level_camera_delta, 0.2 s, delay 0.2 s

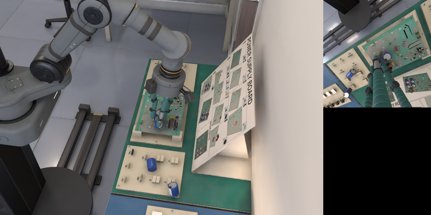R -8 896 787, -17 98 -5, -5 4 100, 29. Base. Camera 1775, 0 73 68, 100 0 0

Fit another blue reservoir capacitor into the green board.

R500502499496501501495
